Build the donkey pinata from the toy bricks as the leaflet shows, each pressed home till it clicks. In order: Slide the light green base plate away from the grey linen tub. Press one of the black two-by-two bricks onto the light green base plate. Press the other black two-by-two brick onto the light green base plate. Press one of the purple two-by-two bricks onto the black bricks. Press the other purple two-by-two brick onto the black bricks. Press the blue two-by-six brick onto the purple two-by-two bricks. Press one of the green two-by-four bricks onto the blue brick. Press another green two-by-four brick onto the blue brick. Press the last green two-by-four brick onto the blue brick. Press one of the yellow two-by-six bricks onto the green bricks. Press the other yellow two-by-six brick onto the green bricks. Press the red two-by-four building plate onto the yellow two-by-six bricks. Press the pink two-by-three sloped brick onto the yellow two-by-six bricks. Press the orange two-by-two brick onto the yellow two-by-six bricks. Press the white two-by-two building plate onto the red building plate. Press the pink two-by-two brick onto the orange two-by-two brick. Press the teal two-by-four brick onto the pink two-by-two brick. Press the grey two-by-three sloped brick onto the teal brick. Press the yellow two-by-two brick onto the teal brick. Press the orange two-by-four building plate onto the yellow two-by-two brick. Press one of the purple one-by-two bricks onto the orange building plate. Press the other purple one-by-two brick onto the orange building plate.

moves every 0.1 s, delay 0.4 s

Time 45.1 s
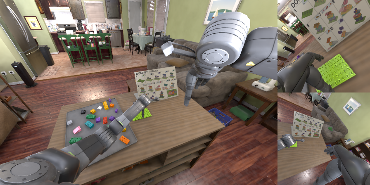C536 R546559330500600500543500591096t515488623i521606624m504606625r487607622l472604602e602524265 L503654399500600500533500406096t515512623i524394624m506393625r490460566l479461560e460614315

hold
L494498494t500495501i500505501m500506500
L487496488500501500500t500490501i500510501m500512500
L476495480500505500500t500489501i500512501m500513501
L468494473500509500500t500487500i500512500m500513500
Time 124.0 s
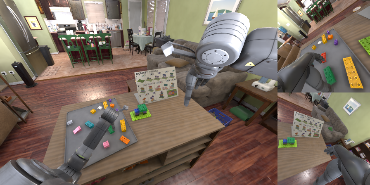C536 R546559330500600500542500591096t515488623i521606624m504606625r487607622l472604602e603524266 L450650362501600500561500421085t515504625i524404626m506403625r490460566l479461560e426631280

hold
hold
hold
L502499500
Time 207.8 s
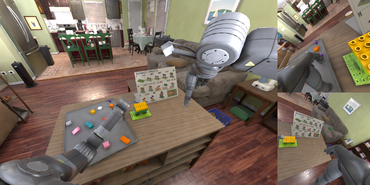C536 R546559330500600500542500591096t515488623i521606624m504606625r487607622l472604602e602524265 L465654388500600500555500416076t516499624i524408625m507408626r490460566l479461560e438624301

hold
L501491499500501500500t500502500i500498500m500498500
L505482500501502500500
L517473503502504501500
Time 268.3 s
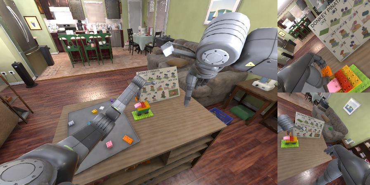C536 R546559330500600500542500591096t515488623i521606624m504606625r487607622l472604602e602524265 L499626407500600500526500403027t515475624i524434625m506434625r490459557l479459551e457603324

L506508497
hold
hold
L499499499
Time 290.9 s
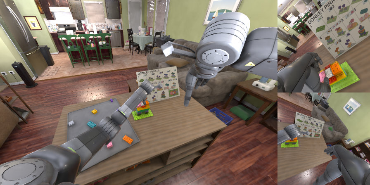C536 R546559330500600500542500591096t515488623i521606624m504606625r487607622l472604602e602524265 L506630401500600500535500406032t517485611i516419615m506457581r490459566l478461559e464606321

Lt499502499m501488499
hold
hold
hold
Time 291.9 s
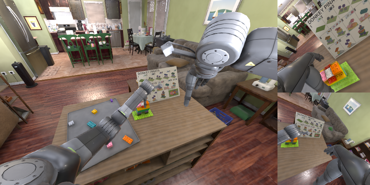C536 R546559330500600500542500591096t515488623i521606624m504606625r487607622l472604602e602524265 L506631401500600500535500406096t515512623i524395624m506394625r490459566l478461560e464606321

L475489468500518500500t500489500i500513500m500512500e457517489
L472495464500520500500i500505500m500512500e452517485
L472501463499521500500t500494500i500506500m500510500e451516482
L472505463499521500500t500487499i499504500m500503500r500500499l501500499
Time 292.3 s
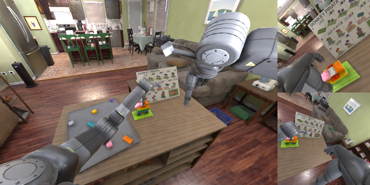C536 R546559329500600500542500591096t515488623i521606624m504606625r487607622l472604602e602524265 L503625397500600500528500404076t515497625i524408625m506404625r490459566l478461560e460606321

L473509464499521500500t500499500i500502500m500501500r500501500l501500500
L473510464500521500500t500494500i500504500m500505500
L473512464500521500500t500505500i501500500m500502500
L473513464500521500500
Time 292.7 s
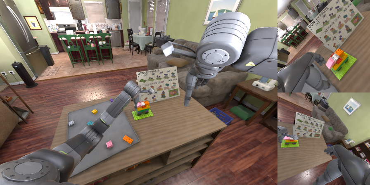C536 R546559330500600500542500591096t515488623i521606624m504606625r487607622l472604602e602523265 L493624384500600501502501400056t515488624i524418625m506417625r490459566l478461560e443613315

L474515465499521500500i500498500m500499500
L475515465499521500500
L474516465500521500500
L474515465500520500500
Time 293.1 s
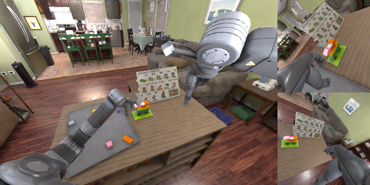C536 R546559330500600500542500591096t515488623i521606624m504606625r487607622l472604602e602524265 L482628370500600501473501404049t515484624i524421625m506420625r490460566l479461560e424617304

L474516465500520500500
L475516466499521500500
L475517466500521500500
L475518466500520500500
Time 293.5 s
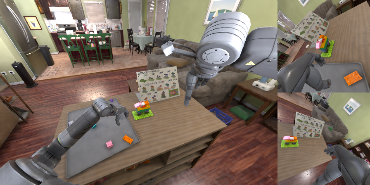C536 R547559330500600500542500591096t515488623i521606624m504606625r487607622l472604602e603524266 L472635357500600501447501415053t515487624i524419625m506419625r490460566l479461560e406615291

L476521467500518501500
L478523470500516501500
L484523479
L491520488499504500500
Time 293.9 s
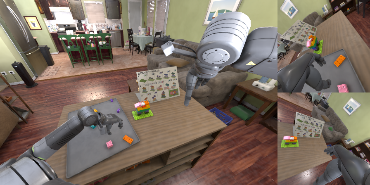C536 R547559330500600500542500591096t515488623i521606624m504606625r487607622l472604602e603524266 L462641344501600501426501433053t515487624i524419625m506419625r490460566l479461560e391608276

L497512496e503505493
L500505499e503504497
Le502502499
hold
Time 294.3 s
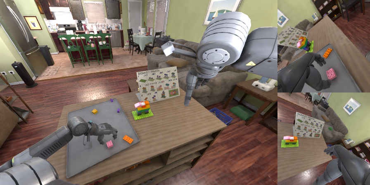C536 R547558330500600500542500591096t515488623i521606624m504606625r487607622l472604602e603524266 L455650334500600501415501447053t515487624i524419625m506419625r490460566l479461560e385602264

hold
hold
hold
L502500500
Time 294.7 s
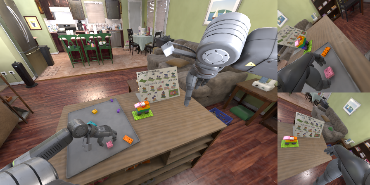C536 R547559330500600500542500591096t515488623i521606624m504606625r487607622l472604602e603524266 L454653334500600500415500447053t515487624i524419625m506419625r490460566l479461560e385604262

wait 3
L501506501t500497500i500503500m500503500
L502512501501500501500t500494500i500505500m500505500
L502514501i500505500m500505500
L502511500t500495500i500505500m500505500
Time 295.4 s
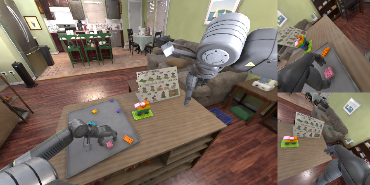C536 R547559330500600500542500591096t515488623i521606624m504606625r487607622l472604602e603524266 L454653334500600500415500447053t515487624i524419625m506419625r490460566l479461560e386604262

L501506500t500496500i500505500m500505500
Li500505500m500505500
Lt500497500i500505500m500505500
Lt500497500i500505500m500505500
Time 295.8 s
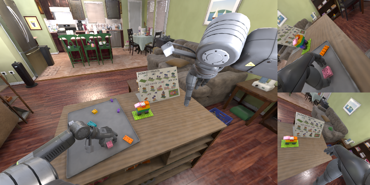C536 R547559330500600500543500591096t515488623i521606624m504606625r487607622l472604602e603524266 L455657334499600501415500447044t515482624i524424625m506424625r490460566l479461560e387605262

Lt500496500i500505500m500505500
L501497500t500496500i500505500m500505500
L501491500t500501500i500505500m500505500
L502482501t500496499i500501499m500501499
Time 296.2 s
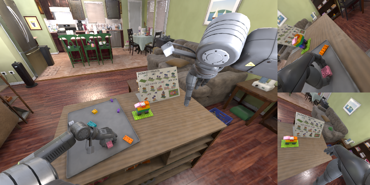C536 R547559330500600500542500591096t515488623i521606624m504606625r487607622l472604602e603524266 L455659334499600501415500447034t515479624i524430625m506430625r490460566l479461560e387606262

L506471505t501489498i499503499m500503498r500499498l500500498
L512462513500501500500t502481495i499505498m500505497r500500497
L522462524500503500500i499507498m500507497l500500497
L530467532499504500500t501483496i499509498m500508497r500500497
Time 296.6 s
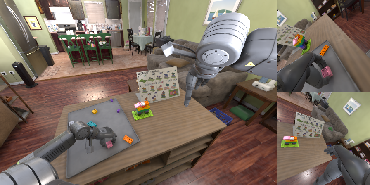C536 R547559330500600500542500591096t515488623i521606624m504606625r487607622l472604602e603524266 L455657334499600501415500447029t515479625i524434626m506434626r490460566l479461560e387606262

L535474539499504500500t501484496r500500497l501500498
L537479541500504499500r500500497l501499498e529507554
L538483542501504499500r500500497l501499498e537513549
L539484542501504499500r500500497l500500498e543514547
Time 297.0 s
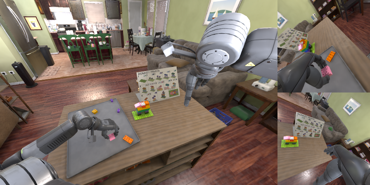C536 R547559330500600500543500591096t515488623i521606624m504606625r487607622l472604602e603524266 L460644341499600501414500449027t516475624i524433625m507433625r490460563l479461557e386602271

L538483542501504500500l500500498e545509545
L539483542501504500500r500499497l500500498
L538483542501504500500
L538484542501505499500
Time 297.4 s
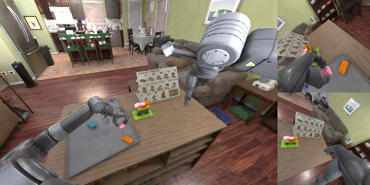C536 R547559330500600500543500591096t515488623i521606624m504606625r487607622l472604602e603524265 L474636356500600500411500454027t515475624i524434625m507433625r491460560l479460555e396604293

L538484542501505499500r499499499l500499499
L538484541501504499500
L538484541501504500500
L537485541501504500500r500498499l500499499
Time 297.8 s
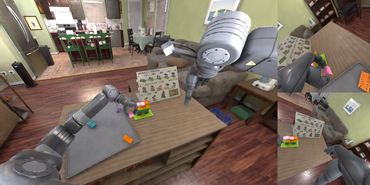C536 R547558330500600500543500591096t515488623i521606624m504606625r487607622l472604602e603524265 L488630373499600500409499459027t515475624i524434625m507433625r491459557l479460552e414606310

L536489539501503500500
L532495535501502500500
L522504523
L512510513
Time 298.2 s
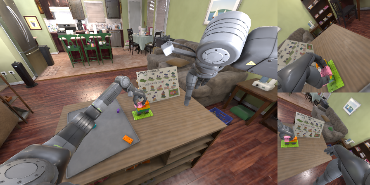C536 R546558330500600500543500591096t515488623i521606624m504606625r487607622l472604602e602523265 L503625390500600499406500465027t515475624i524434625m507433625r490459556l479459552e434600323

L504510504
hold
hold
L500499499
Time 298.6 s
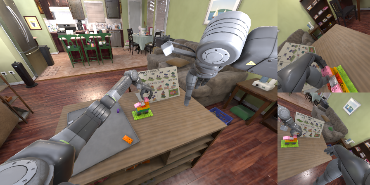C536 R546558329500600500543500590096t515488623i521606624m504606625r487607622l472604602e602523265 L514624402500600499405499468027t515475624i524434625m507433625r490457556l478458551e452590331

hold
hold
L501501499500501499500
L501503499
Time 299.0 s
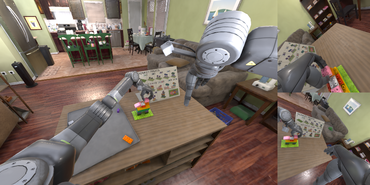C536 R546558329500600500542500591096t515488623i521606624m504606625r487607622l472604602e602523265 L514626403500600500405500468027t515475624i524434625m507433625r490457556l478458551e454590331

L501504499
L500503499
L500502499
L500501499
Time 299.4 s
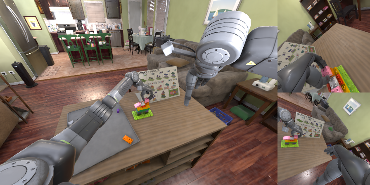C536 R546558329500600500542500591096t515488623i521606624m504606625r487607622l472604602e602523265 L515627403501600500405501469027t515475624i524434625m507433625r490457556l478458551e454590331

hold
hold
L500499498
L500497498
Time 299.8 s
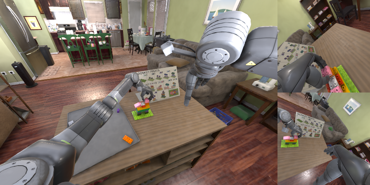C536 R546558329500600500542500591096t515488623i521606624m504606625r487607622l472604602e602523265 L515628404501600500405501469027t515475624i524434625m507434625r490457556l478458551e455590331

L500497498500501500500
hold
L500500498
L500502498
hold
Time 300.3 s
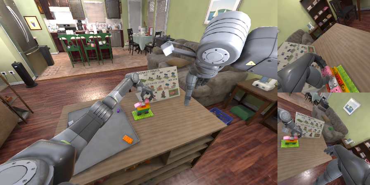C536 R546558330500600500542500591096t515488623i521606624m504606625r487607622l472604602e602523265 L515628403501600500405501469027t515475624i524434625m507433625r490457556l478458551e455590331

hold
L500500499500499500500t502478494i498512496m499511496
Lt502476493i498513496m499512496
hold
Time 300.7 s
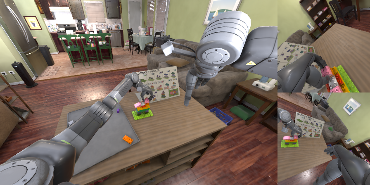C536 R546558329500600500542500591096t515488623i521606624m504606625r487607622l472604602e602523265 L515629403501600500405501470027t515475624i524434625m507434625r490457556l478458551e455590331

L500500499t503475492
L500502499
L500504499
L500506498
L500508498
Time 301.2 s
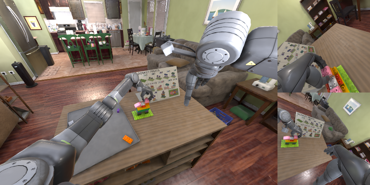C536 R546558330500600500542500591096t515488623i521606624m504606625r487607622l472604602e602523265 L515629404501600500405501469026t515475624i524434625m506434625r490457556l478458551e455590331

L500508498
L500509498
hold
hold
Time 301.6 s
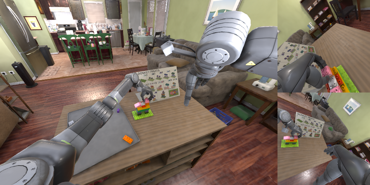C536 R546558330500600500542500591096t515488623i521606624m504606625r487607622l472604602e602523266 L515629404502600501405502469026t515475624i524434625m506434625r490457556l478458551e455590331

L500505498
L500504498
L500502498
L500501498
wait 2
L500501498t501487497i499507498m500506498
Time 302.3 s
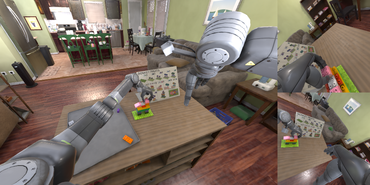C536 R546558330500600500543500591096t515488623i521606624m504606625r487607622l472604602e602524266 L515630404501600500405501469026t515475624i524434625m506434625r490457556l478458551e455590331

L500500498t500501500i500501500m500501500
Li500499500m500499500
L500499498t500501500i500498500m500498500
L499498498t500501500i500497500m500497500
L500495499t500502500i500497500m500497500
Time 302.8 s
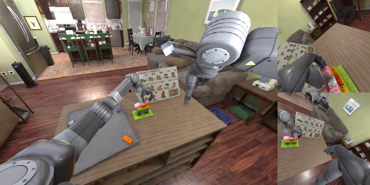C536 R546558330500600500542500591096t515488623i521606624m504606625r487607622l472604602e602523265 L515629404501600500405501469027t515475624i524434625m507434625r490457556l478458551e455590331

L500490499t500508500i500491500m500491500r500501504l500502503
L498483498500499500500t500510500i500489500m500489500l500501503
L487476494500498500500t500508500r500502507l501502506
L475472490500497500500i500495500m500495500l500501504
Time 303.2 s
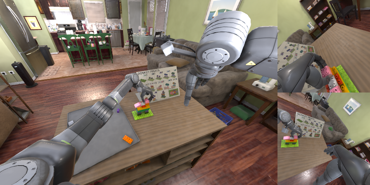C536 R546558329500600500542500591096t515488623i521606624m504606625r487607622l472604602e602523265 L515630403501600500405501469032t515478624i524431625m507431625r490457556l478458551e455590331

L460481485500494500500r500500503l500500503
L450495482500491500500r500500502l500500502
L444508481499489500500r500500502
L445513481499488500500
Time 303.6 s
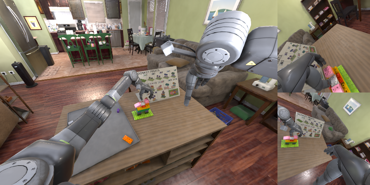C536 R546558329500600500543500591096t515488623i521606624m504606625r487607622l472604602e602523265 L512623402501600500406501467052t515487624i524420625m507420625r490459561l479460555e452590331

L446515481499488500500r500500502l500500501
L447516481500489501500r500501501
L446516482500489501500
L446516481500489500500l501501501
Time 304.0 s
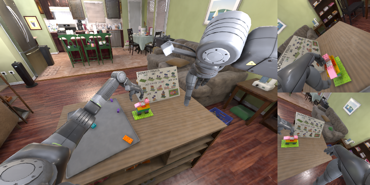C536 R546558329500600500542500591096t515488623i521606624m504606625r487607622l472604602e602523265 L493622396501600500410501456053t515488624i524419625m507419625r490459564l478460558e435596326

L446515481500488500500
L445516481500488500500
L446516481499488501500
L446516481499489501500
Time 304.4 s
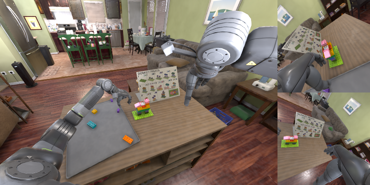C536 R547558330500600500542500591096t515488623i521606624m504606625r487607622l472604602e603524265 L471629389501600500418501442053t515488624i524419625m507419625r490460566l478460559e415601314

L446515481500489501500
L445516481500488500500
L445517481500488500500
L447518482499489500500
